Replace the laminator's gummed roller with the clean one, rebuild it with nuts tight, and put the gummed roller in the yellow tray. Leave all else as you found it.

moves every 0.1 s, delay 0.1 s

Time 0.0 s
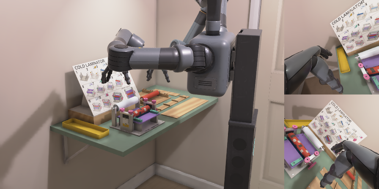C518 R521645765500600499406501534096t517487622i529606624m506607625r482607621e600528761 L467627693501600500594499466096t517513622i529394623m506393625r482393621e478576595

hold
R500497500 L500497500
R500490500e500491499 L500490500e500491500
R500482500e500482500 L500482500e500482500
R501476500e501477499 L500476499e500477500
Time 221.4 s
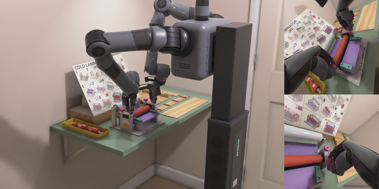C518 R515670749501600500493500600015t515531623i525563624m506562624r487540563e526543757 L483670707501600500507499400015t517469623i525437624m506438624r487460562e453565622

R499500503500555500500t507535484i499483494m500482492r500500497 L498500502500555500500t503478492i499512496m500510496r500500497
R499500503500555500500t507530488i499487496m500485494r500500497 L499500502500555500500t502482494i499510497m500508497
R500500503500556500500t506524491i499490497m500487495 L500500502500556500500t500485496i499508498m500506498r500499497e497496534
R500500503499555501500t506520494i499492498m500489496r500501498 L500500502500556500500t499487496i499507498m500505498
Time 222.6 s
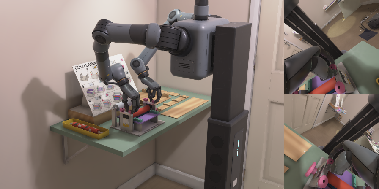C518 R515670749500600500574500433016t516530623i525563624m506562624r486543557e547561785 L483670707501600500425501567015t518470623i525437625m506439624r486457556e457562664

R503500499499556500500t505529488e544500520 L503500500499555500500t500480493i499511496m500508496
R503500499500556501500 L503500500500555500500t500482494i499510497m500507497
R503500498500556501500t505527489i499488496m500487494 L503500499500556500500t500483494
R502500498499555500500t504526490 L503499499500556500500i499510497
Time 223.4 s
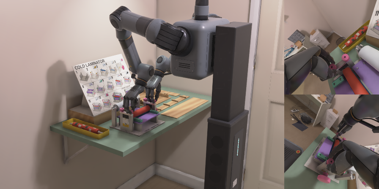C518 R515670749501600499427500431016t516530623i525563624m506562624r486543557e583560798 L483670707501600500572499569016t518470623i525437625m506438624r486457557e474550688

R499500497500556500500 L500500498499556500500i499514496e510485504
R499500498500555500500t504520493i499492497 L500500499500555500500t500479493i499513496
R499500499500551500500 L500500499500551500500t500480493i499512496m500509496e506487500
R500500499500532501500t503522493i499491497 L500499499500532500500t501482494i499510496m500508496
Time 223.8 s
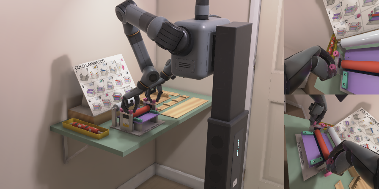C518 R515670749501600499400501506016t517530623i525563624m506562624r486543557e589565798 L483670707501600499600499494016t516470623i525437625m506438625r486457557e480542692

R500500499500512501500t503525491i499489497m500488495 L500499499500512500500t501484495i499509497m500507497
Rt504527489i499488496m500487494 Lt500485495
Lt501483495m500508497
Rt504527490 Lt501482494i499510497
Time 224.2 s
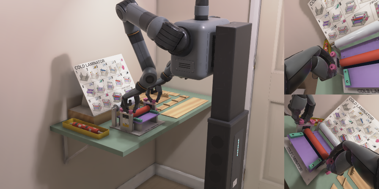C518 R515670749501600499403501526016t517530623i525563624m506562624r486543557e588570798 L483670707500600499597499475016t516470623i525437625m506438624r486457557e481540691

Rt504526490 Lt501481494i499511497m500509496
R499499500501499500500t502514496i500494498m500493497 Lt500490497i500506498m500505498
R500499500500498500500t500501500i500501500m500499500 L500499500500498500500t500501500i500500499m500501500
R500499500500497500500t500499500m500501500 L500498500500496500500i500499500m500499500
R500498500500495500500t500499500i500501500m500502500 L501497500500495500500t500501500i500498500m500498500
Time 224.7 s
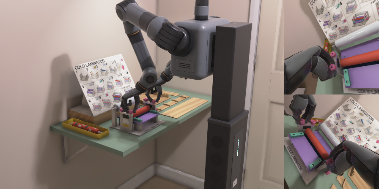C518 R515670749501600499403501523018t517529623i525564624m506563625r486543557e588570798 L483670707500600499597500477019t516472623i525436624m506437625r486457557e481540691

R500497500500483500500t500499500i500502500m500502500 L501497501500483500500t500501500i500498500m500498500
R500497500500463500500t500498500i500503500m500502500 L500497501500463500500t500502500i500498500m500498500
R500499501500450500500t500495499i500505500m500507499r500499504e502477500 L499499500500450500500t500506500i501495500m500493499r500501504
R499499501500446500500t500494500m500506500r500499505 L499500500500446500500m500494499r500501505
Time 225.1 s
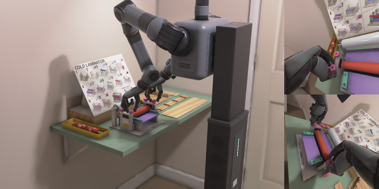C518 R515669749500600500403500475026t517525623i525568624m506567624r486543558e590563798 L484669707500600499597500525026t516474623i525432625m506433625r486457558e477544689

R499500501500445499500t500496500i500503500r500499505 L498501500500446500500t500503500m500496500r500501505
R499500500500445499500t500499500r500499505 L498501499500446499500r500501505
R500500499499445499500r500499504 L499501498500446499500r500501504
R500499499499445499500r500499503 L500500498500446500500r500501504
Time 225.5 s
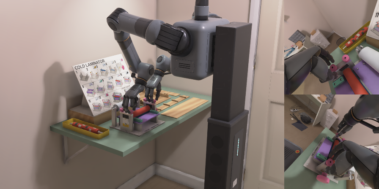C518 R515669749500600499452499412032t517522623i526571624m506571625r487541565e579559797 L483669707501600499547500588032t516478623i526429625m506428625r487459564e469554684

R500499500500445499500r500499502 L500500499500446500500
R500500500500445499500 L499501499500446500500t501500500
R499500499500445499500 L499501498500446500500
R499500498500446499500 L500500498501446500500e481509468
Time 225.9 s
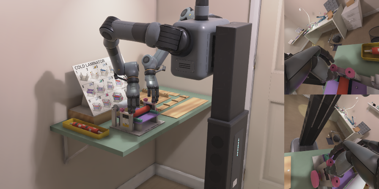C518 R515669749500600499522499402032t517522623i526571624m506571625r487540566e565560794 L484669707500600499478501597032t517478623i526429625m506428625r487460567e463560677

R499499498501446500500 L500500498501446500500
R500499499501445500500 L501501498501446500500
R501500499501445499500 L501500499501446500500
R501500499501445499500 L501500499501446500500e488499455
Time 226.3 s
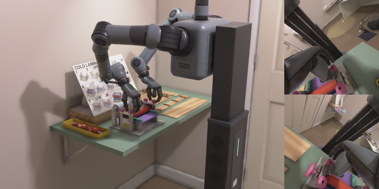C518 R515669748500600499591499458032t517522623i526571624m506571625r487540566e544560783 L484669707500600499409500541032t517478623i526429625m506428625r487460567e454564657

R500500499501445500500 L501500499501445500500
R500500499501445500500 L502500499501445500500
R501500499501445499500 L502500499501446500500
R501499500501444499500e479482472 L502500499501446500500
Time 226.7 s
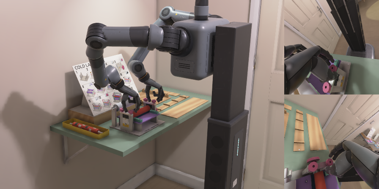C518 R515669749501600499593500538032t517522623i526571624m506571625r487540566e533555772 L484669707500600499408500461032t517478623i526429625m506428625r487460567e451563638

R501499500500445500500 L502499500501446500500
R501500500500445500500 L502500501501446500500
R501500500500445500500 L503500502501445501500
R501500500500445500500 L502499502501446501500
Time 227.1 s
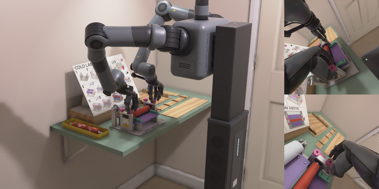C518 R516669749501600499535500594032t517522623i526571624m506571625r487540566e528546762 L484670707501600499466499406032t517478623i526429625m506428625r487460567e452560627

R500500500500446500500 L501498502501446501500e500510492
R499500500500446500500 L500499501501445501500e500530490
R499499499501458500500 L500500497500458502500
R500499498501479500500 L501499497500480502500
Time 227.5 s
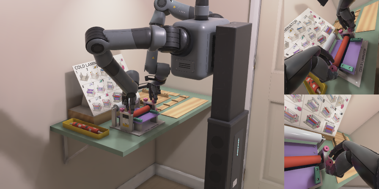C518 R515669750502600500461501592032t517522623i526571624m506571625r487540566e526539754 L483670707502600499539499408032t517478623i526429625m506428625r487460567e452568624

Re498498495
hold
hold
L501500500500500500500
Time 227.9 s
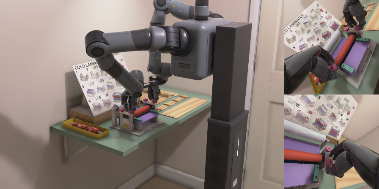C518 R515669749502600500457500590032t517522623i526571624m506571625r487540566e526539753 L483669707500600499543499410032t517478623i526429625m506428625r487460567e452568624

Rt500502500i500498500m500497500 Lt500498500i500503500m500503500
R500502500t500507500i499493500m500495500 L500501501t500495500i500505500m500505500
R500504501499501500500t500509500i500496500m500495500 L499503501500501500500i500505500m500505500
R500503501t500503500i500496500m500495500 Lt500496500i500505500m500505500
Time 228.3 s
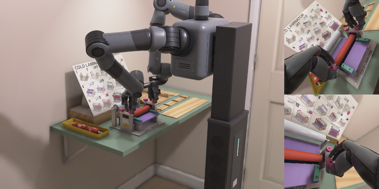C518 R515670749501600500458501591022t517528623i525566624m506567625r487540566e525539753 L483670707501600499543499410024t517474623i525433625m506433625r487460567e452569625

R500501501500501500500t500498500m500498500 L500501500500501500500t500496500i500505500m500505500
Rt502518494i499491497m500491496r500500499 L500501500500501500500t500499500
R500501500500501500500t505538483i499481493m500483491r500500497 L500501500500501500500t501486496i500506498m500506497r500500499
R500501500500502500500t508550470i498474488m500477487 L499500500500502500500t504467486i499516494m500515492r500500497
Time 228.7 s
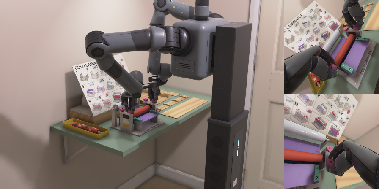C518 R515670749502600500459501591017t517529623i525563624m506562623r487540566e525540753 L483670708501600499542499409019t517472624i525437625m506436625r487460567e452569625

R499500500500507500500t508547471m500479488r500500497 L499500500500506500500t506456476i498522490m500521488
R498500501500525500500t509548471i498474488m500477488r500500497 L498500501500525500500t505460479i498521491m500519490r500500497
R498500502500544500500t509545473i498475489m500477488r500500497 L498500501500544500500i498522491m500520490r500500497
R498500503500553500500t508541478i498477491m500480490r500500497 L498500502500553500500t505462481i498520492m500519491r500500497
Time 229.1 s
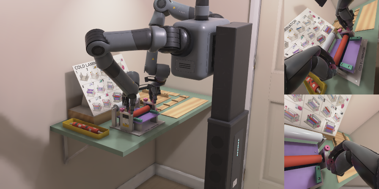C518 R515670749501600500494500600014t515532622i525563624m506562623r487540561e526543757 L483671707501600500507499400014t517469623i525438624m506438624r487459563e453565623

R499500503500555500500t507536482i498481493m500483492r500500497 L498500502500555500500t504467485i499518493m500517492r500500497
R499500503500555500500t506530487i499484495m500486494 L499500502500555500500t503472489i499515495m500514495r500500497
R500501503499556500500t506525491i499487496m500489496r500501498 L499500503500556500500t503477492i499512496m500511496e497497532
R501501503499556501500t505521493i499489496m500491496 L500500503500556500500t502481494i499510497m500509497r500499498
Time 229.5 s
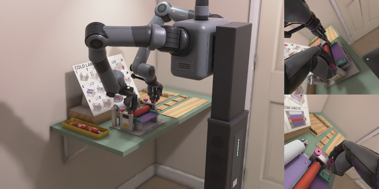C518 R515670749501600500561499579015t515531622i525563624m506562624r487540558e528550764 L483670707500600500440500420015t517469623i525438624m506438624r487459559e452561628

R501501503500555501500t504517495i499491497m500492497r500501499 L500500503499555500500t501484495i499508497m500507497r500499498
R501501502500555500500t503516495m500493497r500501499e518514523 L501500502499555500500t500486496i499507498m500506498
R501501502499555500500t504520494i499490497m500492497r500501499 L501500502499555500500t500485496r500499499
R502501502499555500500t504526491i499487496m500489496r500502499 L502500502499555500500t501479493i499510497m500509496
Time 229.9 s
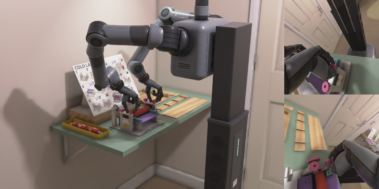C518 R515670749501600499600499499016t516530623i525563624m506562624r487542557e537558777 L483670707501600500400501501016t518471623i525438624m506438624r487458557e452562650

R502501501499556500500t505531487i499484494m500487494 L502500502500556500500t502476491i499512496m500511495
R502501501500556500500t505531487m500486494 L503500502500556500500
R503501500500556501500t505530488m500487494e537502524 L503500502499556500500t502475491i499512496r500499500
R503501500500555501500t505529488i499485494m500488494 L503500501499555500500t501475490i499513495m500511495
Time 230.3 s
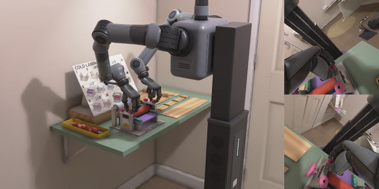C518 R515670749501600500567499426015t516530623i525563624m506562624r486543556e551561788 L483670707501600500433501574015t518470623i525438624m506438624r486457557e458562669

R503501499499555500500t505527489i499486495m500489495 L503500500500555500500
R502501499499556500500t505526490i499487496 L503500500500556500500t501476491e522486532
R502501499500556500500t505525491i499488496m500490496 L504499500499556500500
R502501498500556501500 L503499499500556501500t501475490
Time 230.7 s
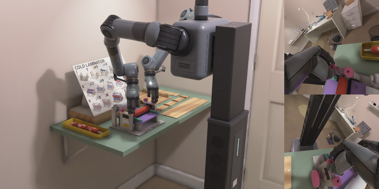C518 R515670749501600499501499400015t517530623i525563624m506561623r486543556e565561794 L483671707501600500498500600015t518470623i525438624m506438624r486457557e465559679

R502501498499555501500t504524491m500491496 L503499499500555500500
R501501498499555500500 L502499499500555500500
R501501497500556500500t503523492i499488496 L502499498500556500500e524476517
R500500497500556500500 L501499498500556500500
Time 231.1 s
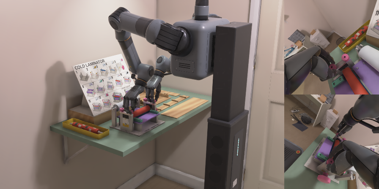C518 R515670749501600499421500439016t517530623i525563624m506561623r486543556e586561798 L483671707501600500579499561015t517469623i525437624m506438624r486457557e476548689

R500500498500556501500t504524491 L501499498499556500500e514482507
R499501499500555501500 L500499499499555500500e507487501
R499501500500551500500 L500499499500551500500
R500500500500533500500t504526490i499486495m500490496 L501499500500533500500
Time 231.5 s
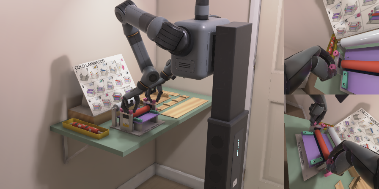C518 R515670749501600499401501515016t517530623i525563624m506562623r486543556e590569798 L484671707501600499599499485015t517469623i525437624m506437624r486457557e481541692

Rt504527489m500489496
L500499500500502500500
hold
hold
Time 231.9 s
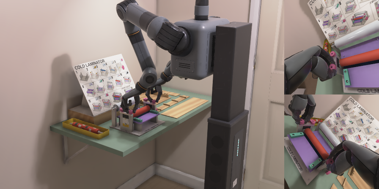C518 R515670749501600499403501525015t517531623i525563624m506562624r486543556e589571798 L484671707501600499597499475015t517469623i525437624m506437624r486457557e481540692

Rt504525490m500490495
hold
Rt504524491i499487495m500490496
Rt503521493i499489496m500492497 L499499499
Rt503523492i499488496m500491497
Rt504525491i499487496m500490496
Rt503521492i499488496m500492496
Rt503522492m500491496
Rt501512497i499494498m500496498 Lt501488497i499507498m500506498
R500500500500499500500t500500501i500499500m500500501 L499498500500499500500t500499500i500501500m500501500
R500499500500497500500t500499500i500501500m500501500 L500497500500497500500t500501500i500499500m500499500
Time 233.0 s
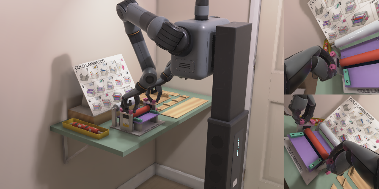C518 R515670749501600499403501524018t517529623i525564624m506562624r486543556e589571798 L483671707501600499597499476017t517471623i525437624m506437625r486457557e481540692

R500498500500495500500t500499500i500502500m500501500 L500497500500494500500t500501500i500498500m500498500
R500498500500483500500t500499499i500502500m500502500 L500497500500482500500t500501499i500498499m500498499
R500498500500463500500t500498500i500502500m500503500e505479500 L500497501500464500500t500501500i500497500m500497500
R500499501500450500500t500494500i500505500m500507500r500498504 L499498501500451500500t500505500i501494500m500494500r500502504
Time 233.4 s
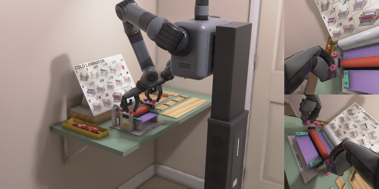C518 R515670749501600499400501495023t517527623i525566624m506565624r486543556e591566798 L483669707500600499600500505022t517473623i525434624m506434624r486457557e479542691

R499499501500446500500t500494500r500499505 L499500500500446500500t500505500r500502506
R499500500500445500500t500497500r500499505 L499502499500445500500r500502507
R499499500500445499500r500499505 L499501499500445500500t500501500r500501505
R500499500500445499500r500499505e465495497 L499500499500446499500r500501504
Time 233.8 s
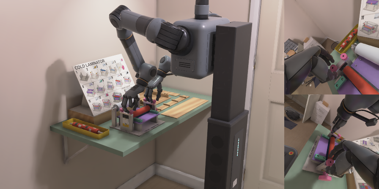C518 R515669749500600500435500424032t517522623i526571624m506571624r487541562e583559798 L483669707500600499564501577032t517478623i526429624m506429624r487459564e472551686

R500500499499446499500r500499504 L499500498500447499500
R500500499500446499500 L500501498500446500500
R498499499500445499500 L500501499500446500500
R499500499500445499500 L499501498500446500500e482511474
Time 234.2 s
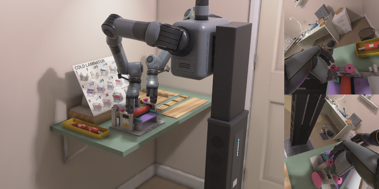C518 R515669749499600499501499400032t517522623i526571624m506571624r487540566e571560796 L483669707501600499498501600032t517478623i526429624m506429624r487460566e465558680

R499500499500445499500 L499500498501446500500
R500500498501445499500e454498477 L500500499501446500500
R500499498501445500500 L501500498500446500500
R500499498501445500500 L501500498500446500500
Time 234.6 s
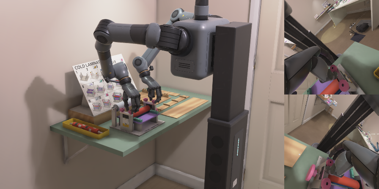C518 R515669749500600499574499433032t517522623i526571624m506571624r487540566e552561788 L483669707501600499425501567032t517478623i526429624m506429624r487460566e458562667

R500500499501445499500 L502500499501446500500
R500500499501445499500e469490472 L502500499501446500500
R500500499500445500500 L502500499501446500500
R501500499500445500500 L502500499501446501500
